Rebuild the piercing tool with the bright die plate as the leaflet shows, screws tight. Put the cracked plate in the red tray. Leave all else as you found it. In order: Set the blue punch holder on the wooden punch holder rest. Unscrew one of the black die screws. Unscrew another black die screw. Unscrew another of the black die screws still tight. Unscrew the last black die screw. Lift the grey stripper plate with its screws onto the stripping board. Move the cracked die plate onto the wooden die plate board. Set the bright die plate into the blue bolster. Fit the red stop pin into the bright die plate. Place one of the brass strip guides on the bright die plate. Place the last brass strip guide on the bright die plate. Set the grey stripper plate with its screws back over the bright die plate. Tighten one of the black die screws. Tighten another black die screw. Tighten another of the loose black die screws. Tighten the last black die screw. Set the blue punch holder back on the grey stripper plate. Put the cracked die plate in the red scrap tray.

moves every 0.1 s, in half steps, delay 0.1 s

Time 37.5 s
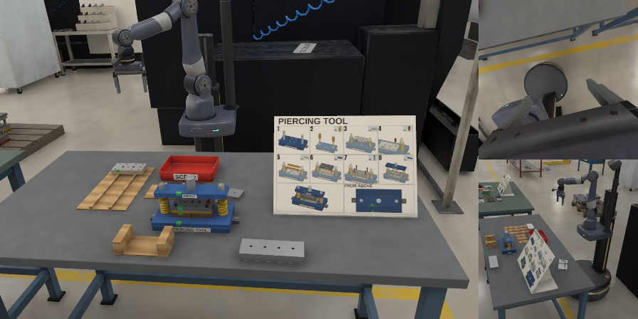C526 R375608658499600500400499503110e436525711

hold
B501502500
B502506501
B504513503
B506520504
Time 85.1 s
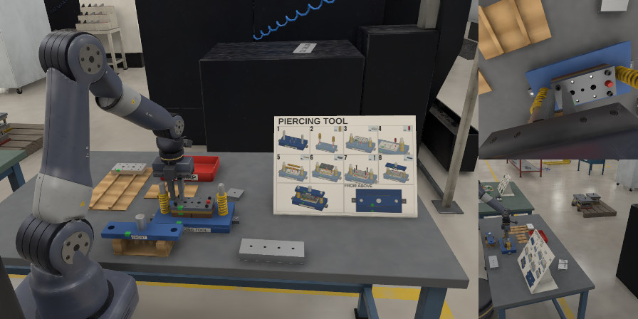C526 R448647491501600500599499488017e418532435

R502500529
R509500509
R512500500
hold
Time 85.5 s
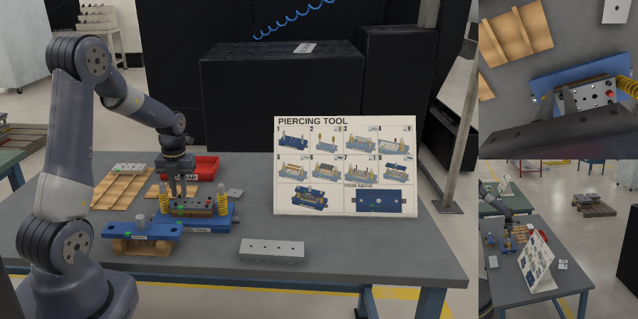C526 R449647494501600500599499488020e419533438

hold
hold
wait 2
R500476498
R502452498
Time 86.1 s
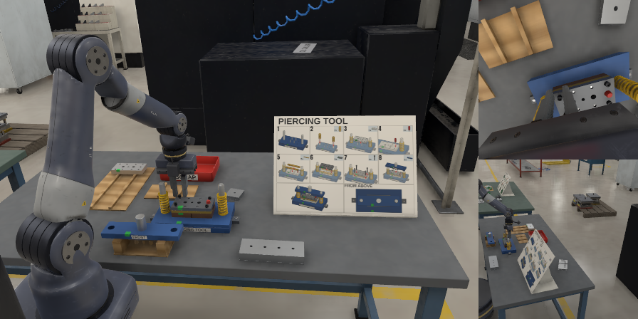C526 R449645494500600500599500488020e419533437

R511446496500508500500
R523456493500518500500
R540482490500532500500
R557506486500544500500
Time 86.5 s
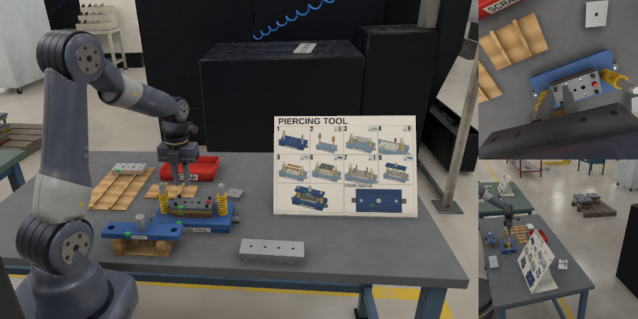C526 R454636493501600501597500475020e418531432

R567520484500550500500
R567522486500552500500
R559524486500546500500
R548526487500538500500
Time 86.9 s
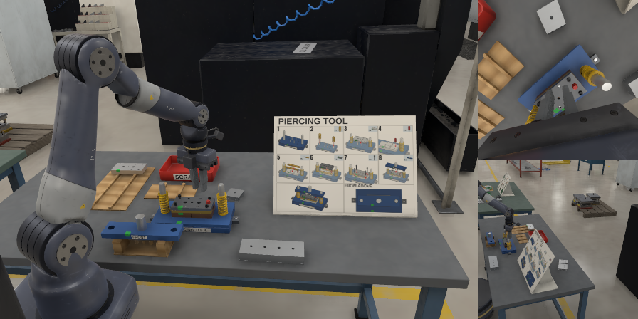C526 R468641490500600500581500441020e426534435

R529528492500522498500
R511528496500508498480
R500516498
R498506498500500500500
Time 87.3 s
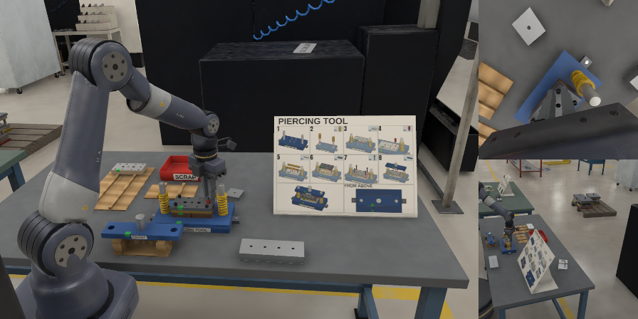C526 R472646489500600501575500433010e429536437

hold
R500502498500494500500
R500502498500466500500
R500502498500436500500
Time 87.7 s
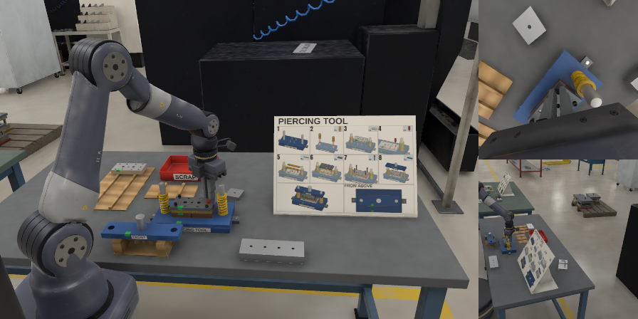C526 R472646489500600501581500441009e429536437

R500502498498420500500
R500502498498422500510
R500500498500450500505
hold
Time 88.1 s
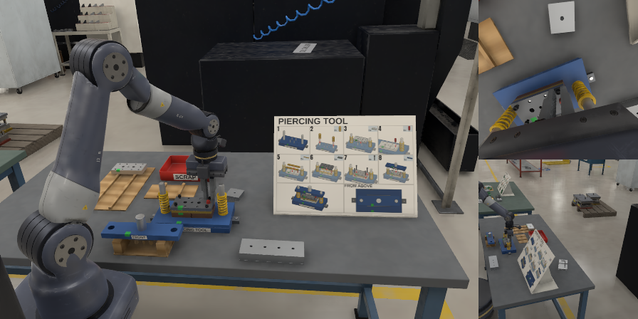C526 R472647489500600500599500487016e430536438

hold
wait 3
R510500489
R513500480
R494500483
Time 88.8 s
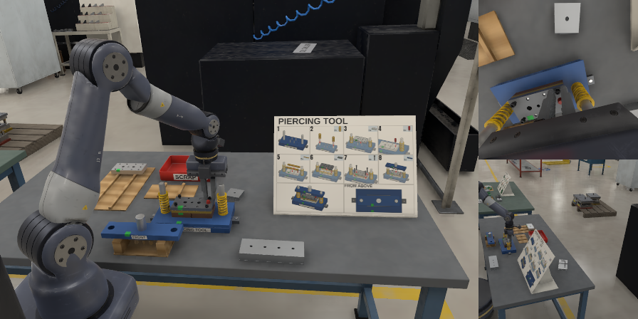C526 R472647488500600500599500488016e430536437

R478498497
R477500521
R492500537
R511500532
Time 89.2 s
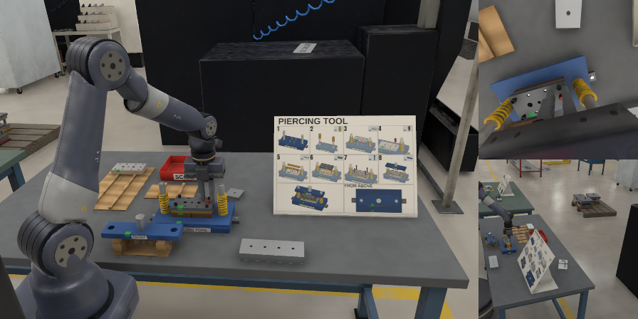C526 R470647487501600500599499488017e428536437

R525500510
R521500479
R508498461
R491498468
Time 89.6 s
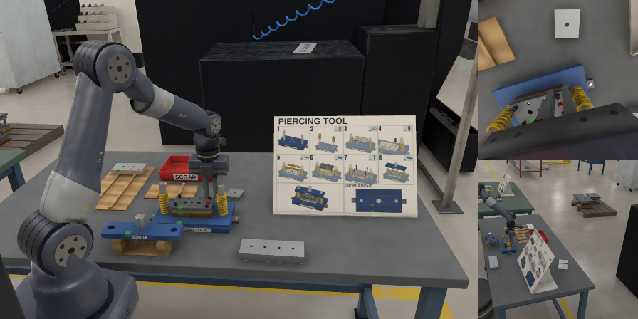C526 R473647489499600500599501488016e430536437

R475498492
R477500519
R492500537
R509500532
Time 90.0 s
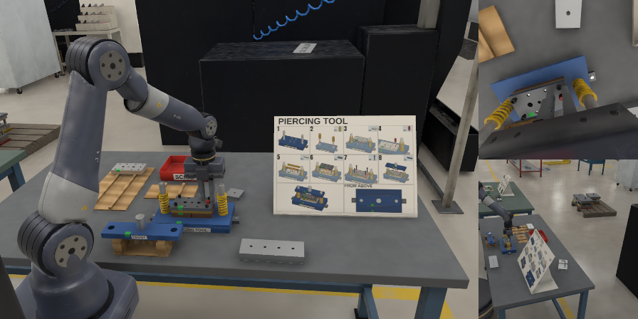C526 R471646489501600500599499488016e429536438

R525500508
R523500479
R508500461
R491498468
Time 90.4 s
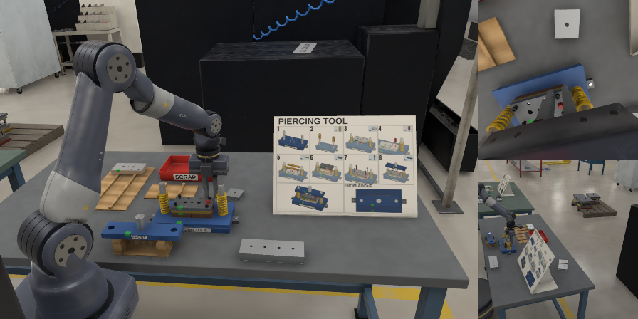C526 R473647490499600501599501488017e430536437

R474498486
R477500519
R492500537
R509500532
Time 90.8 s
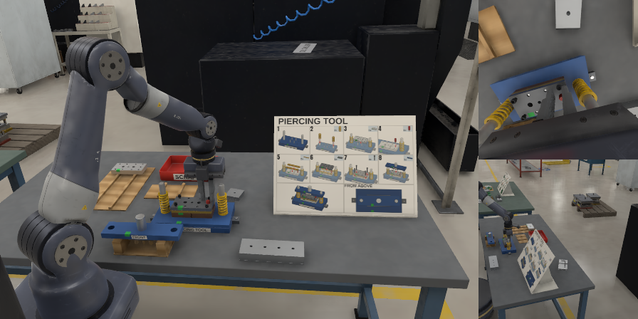C526 R471646489501600500599499488016e429536438

R525500510
R523500479
R508500461
R489498468
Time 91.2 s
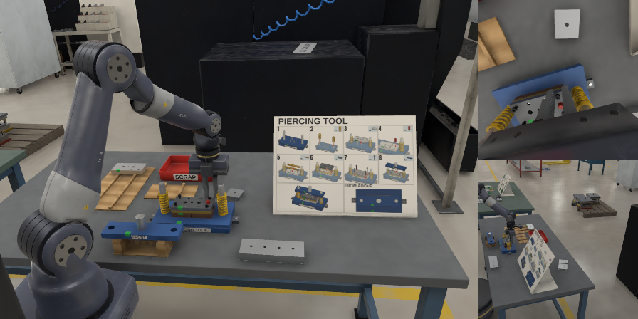C526 R473647489500600500599500488017e430536438

R474498486
R477498519
R492500537
R512500530
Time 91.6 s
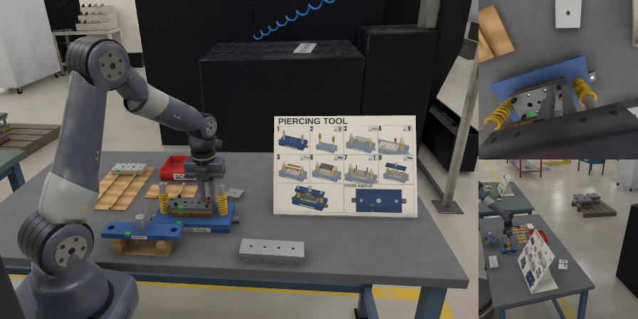C526 R471646489501600500599499488016e429536438

R525500508
R521500479
R508500463
R491498468
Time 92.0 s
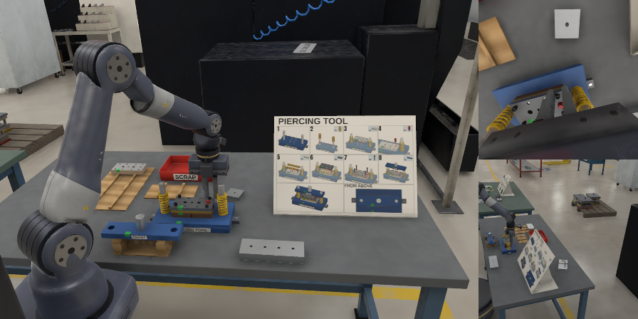C526 R473647489500600500599500488017e430536437

R475498490
R477500519
R492500537
R510500530
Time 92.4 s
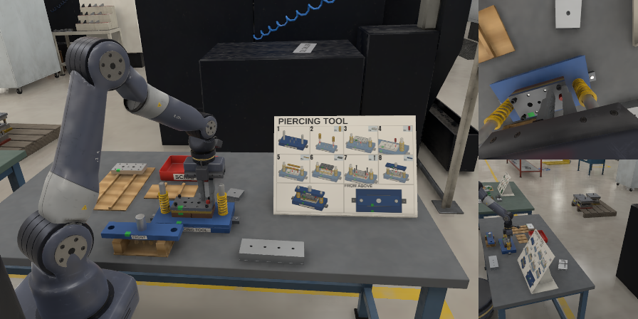C526 R471647488501600500599499488016e429536438

R525500510
R523500479
R508498461
R491498468
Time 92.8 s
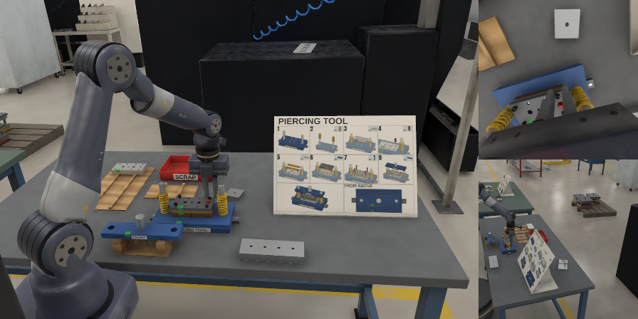C526 R473647489499600500599501488017e430536437

R476498486
R477500519
R492500537
R510500530
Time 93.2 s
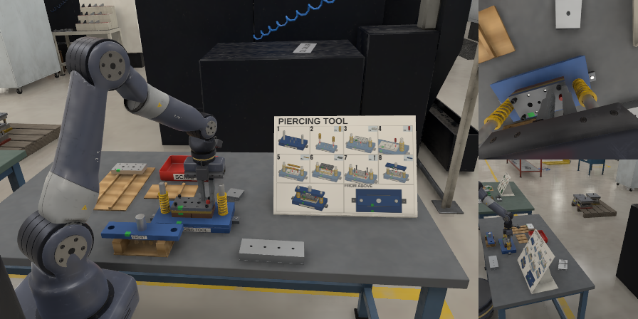C526 R471647489501600500599499488017e429536438

R525500510
R523498479
R508498461
R489498466
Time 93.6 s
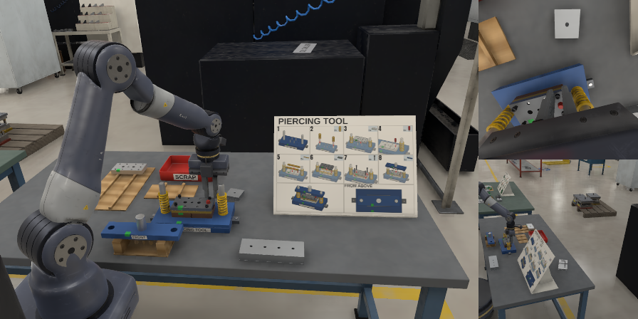C526 R473647489499600501599501488016e430536437

R475498488
R477500519
R492500537
R510500530
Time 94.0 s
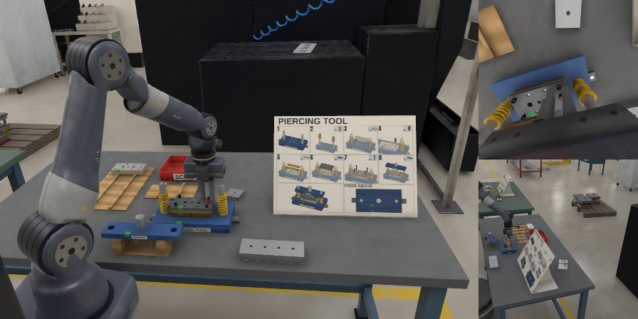C526 R471646489501600500599499488016e429536438

R525500510
R521500479
R508500461
R491498468
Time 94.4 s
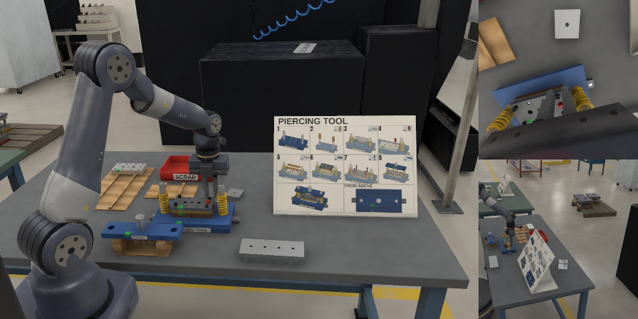C526 R473647490500600500599500488016e430537439

R475498490
R477500519
R490500537500500500505
R501500533
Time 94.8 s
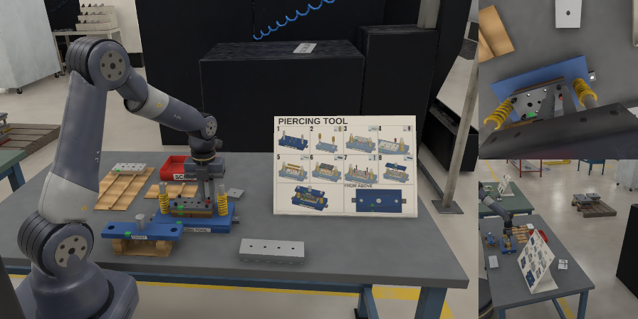C526 R471647489501600500599499488017e429536438

R512498512
R512500500
hold
hold
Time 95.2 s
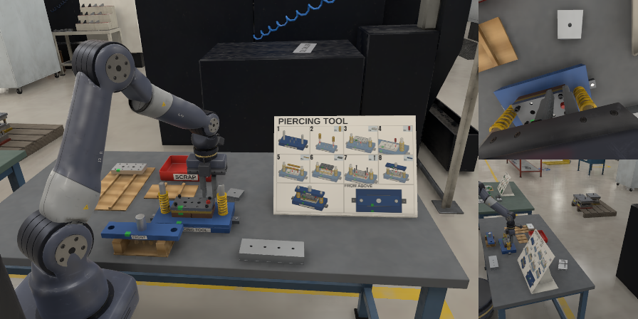C526 R472647492500600500599500488020e430537439

hold
R500474498500502498500
R499454494500506498500
R496460483500520500500
R496484469500536502500
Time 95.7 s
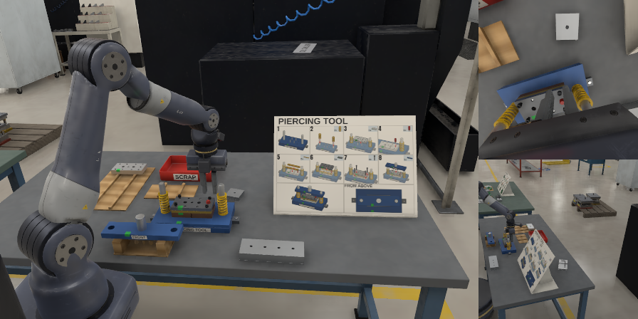C526 R472641491501600501599499484020e427535436

R496500459500550500500
R495510455500556500500
R496512457500554500500
R495516463500548500500
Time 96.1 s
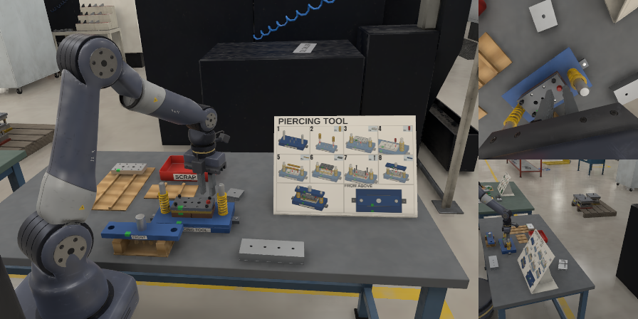C526 R471641482500600500586500449020e426533431

R498522475500532500500
R498528488500514500480
R499520496
R500506500
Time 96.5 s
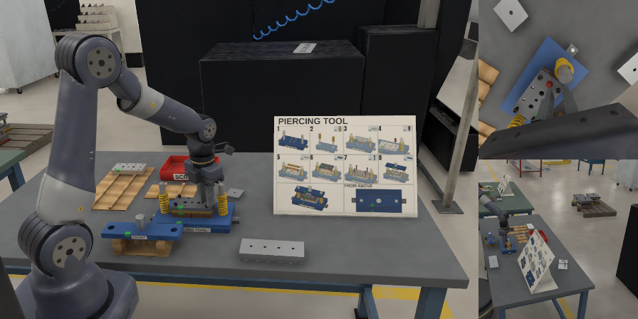C526 R470646478501600500574500433011e427533431

hold
R500500500500494500500
R500500500500466500500
R500500500500436500500
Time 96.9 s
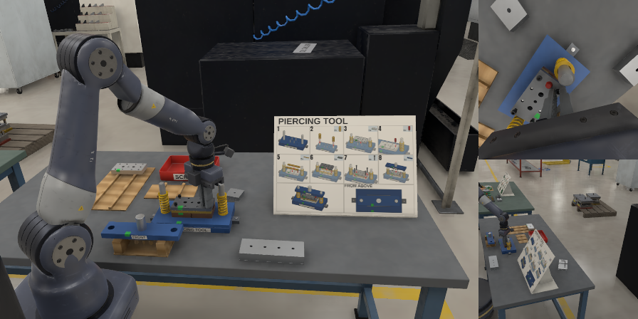C526 R470647478501600500577500437009e427533431

R500500500500422500500
R500500500500424500510
R500500498500452500506
R500500498500482500500
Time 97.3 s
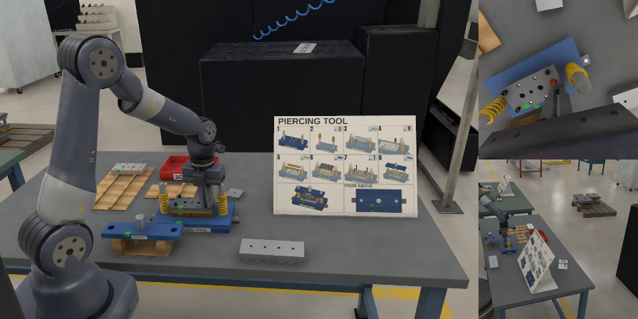C526 R470647478500600500598500480009e427533431

hold
hold
hold
R510500487
R513500478
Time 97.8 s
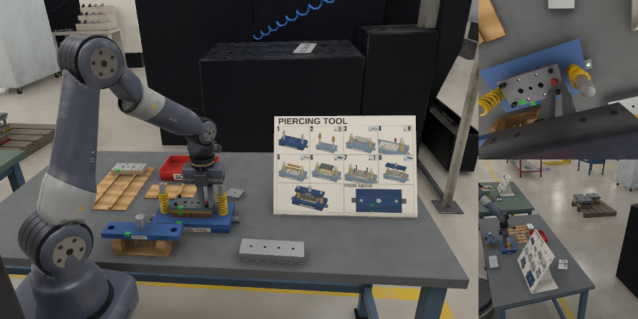C526 R471647477500600500599500488016e427533431

R494498483
R477498495
R477500521
R492500537
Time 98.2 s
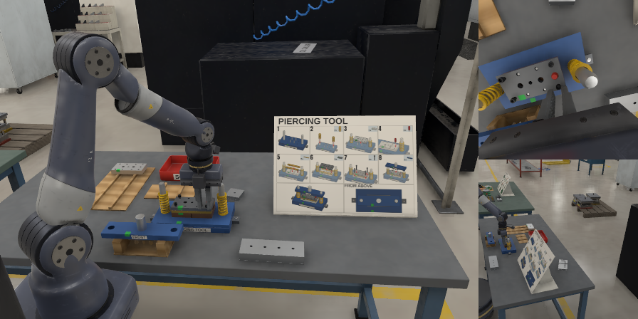C526 R469647476501600500599499488018e426532430

R511500532
R527500512
R523500481
R508500461
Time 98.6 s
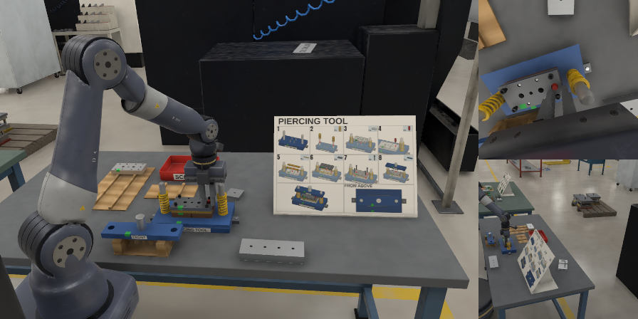C526 R472647480500600500599500488018e428534432

R489500466
R474498484
R475498517
R492498537
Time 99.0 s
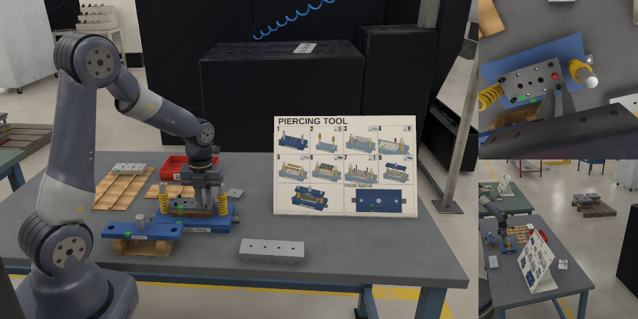C526 R469647477501600500599499488017e426532430

R512500530
R525500508
R521500479
R508500463
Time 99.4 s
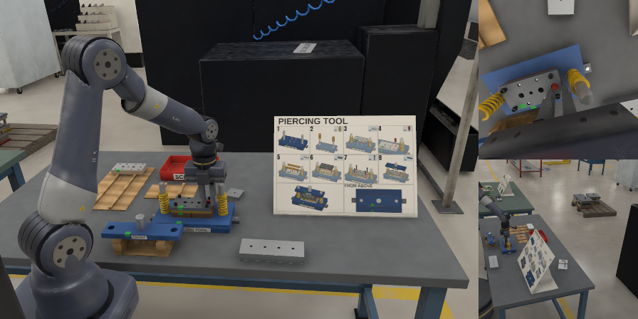C526 R472647479500600501599500488017e428534432

R489498466
R473498488
R477500519
R492500537
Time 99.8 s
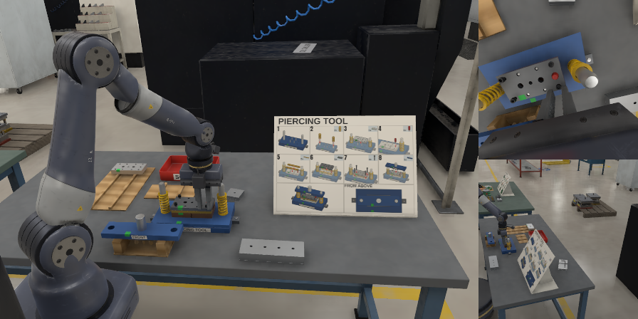C526 R469647477501600501599499488017e426532430

R510500528
R527500510
R523500479
R508500463
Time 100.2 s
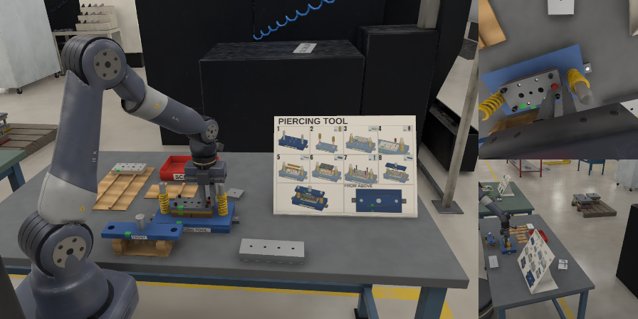C526 R472647479500600500599500488018e428534432

R489498468
R475498492
R477500521
R492500537
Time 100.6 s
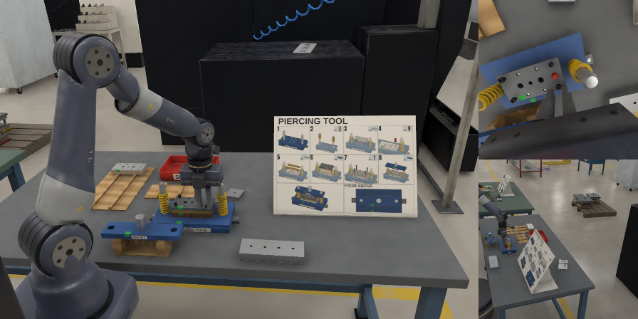C526 R469647477501600500599499488018e426532430

R510500528
R527500508
R523500479
R508498463
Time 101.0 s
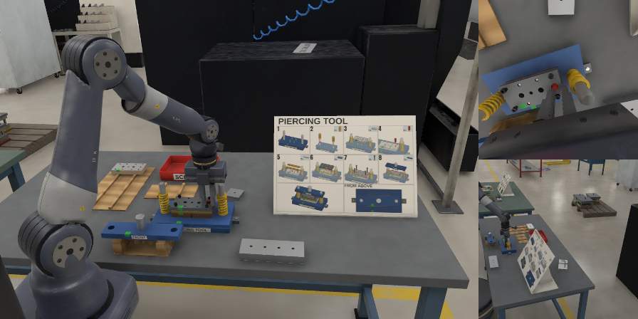C526 R471647479499600500599501488017e428534432

R491498468
R474500486
R477500517
R492500537
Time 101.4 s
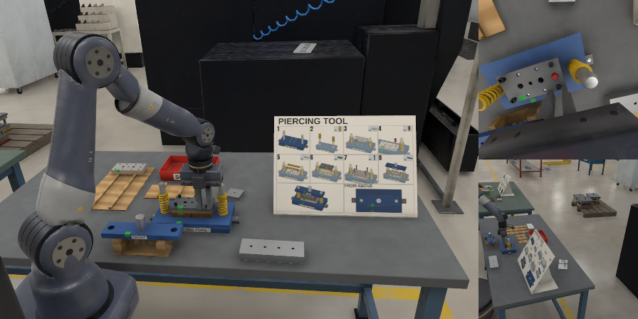C526 R469647477501600500599499488017e426532430

R512500530
R527500512
R523500479
R508498461
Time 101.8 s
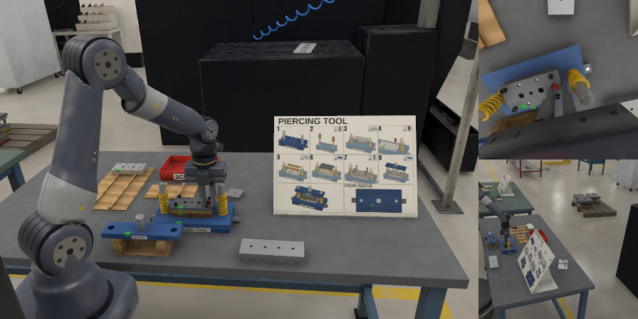C526 R472647480500600500599500488018e428534433

R489498468
R475498488
R477498517
R492500537
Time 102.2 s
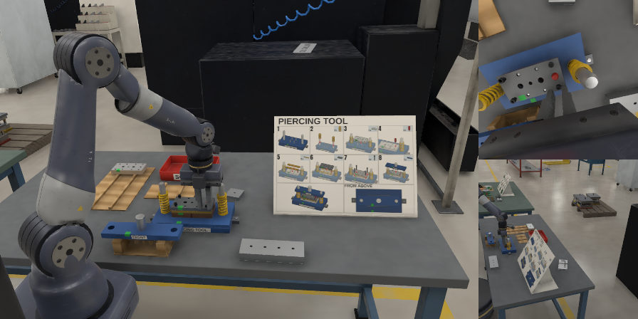C526 R469647477501600500599499488017e426532430

R512500530
R525500510
R521500479
R508500461
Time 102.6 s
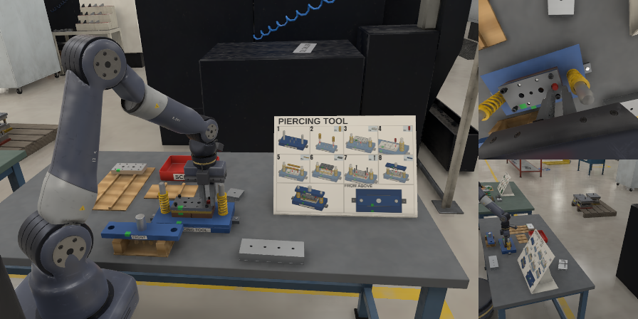C526 R471647479500600500599500488017e428534432

R490498470
R475498488
R477500519
R492500537
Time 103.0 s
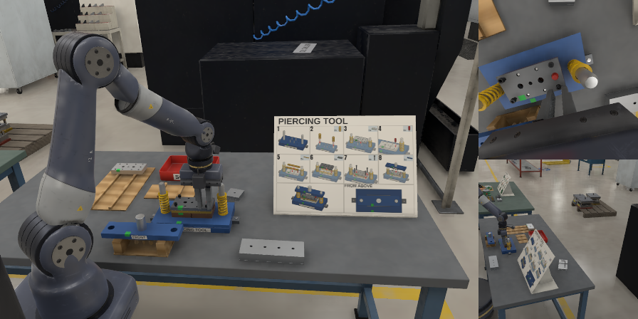C526 R469647476501600501599499488017e426532430

R510500530
R525500508
R523500479
R508500463
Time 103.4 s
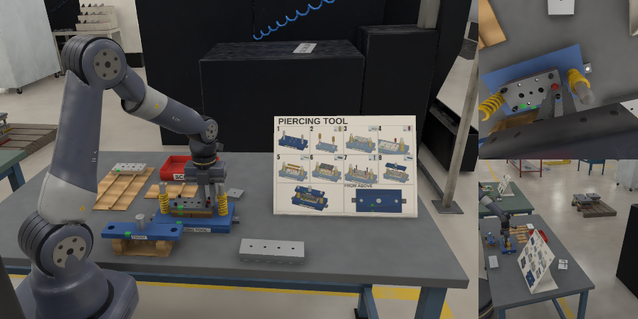C526 R472647479500600500599500488017e428534432

R490498470
R475498490
R477500519
R490500537500500500504
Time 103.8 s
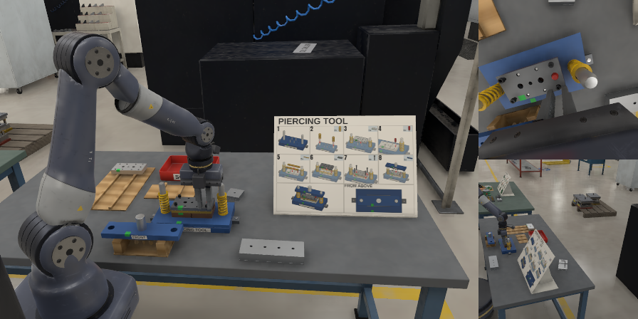C526 R469647477501600500599499488017e426532430

R502500531
R508500511
R512500500
hold
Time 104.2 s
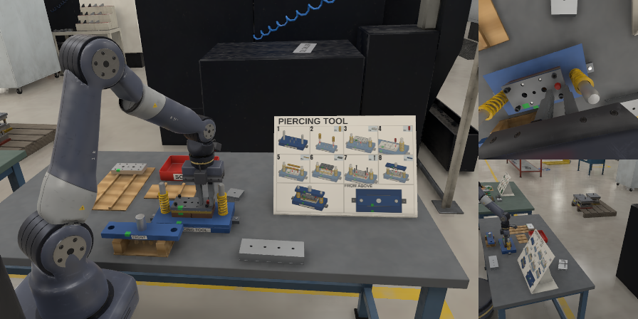C526 R470647481500600500599500488020e428534433

R500500500500500500500
hold
R500498500
hold
hold
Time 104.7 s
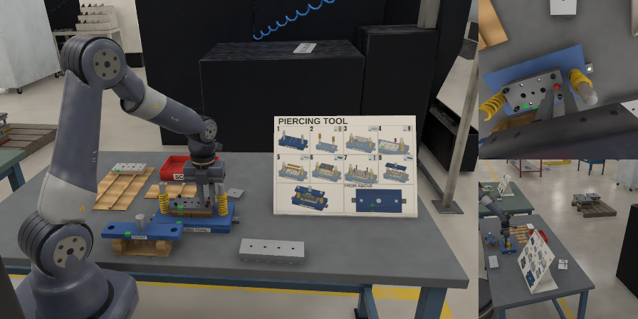C526 R471647481500600500599500488020e428534433

hold
R500482500500504500500
R499466504500510500500
R501472510500524500500
R501492518500540500500
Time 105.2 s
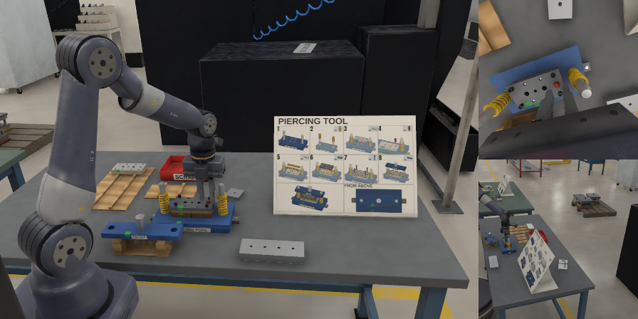C526 R471642482501600500598500479020e426533431

R502500525500550500500
R502502525500554500500
R503504523500552500500
R503508519500544500500
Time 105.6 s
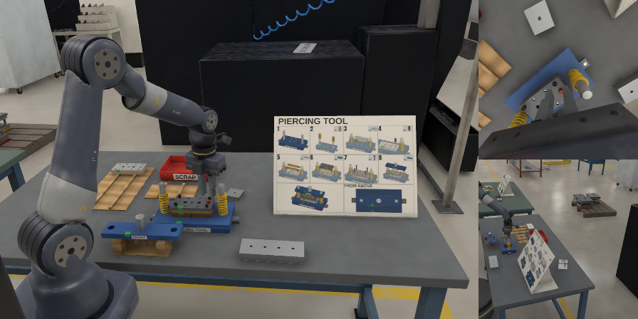C526 R471642487501600500583500444020e428534435

R502518512500528500500
R499526504502512500480
R498518500
R500506500500500500500
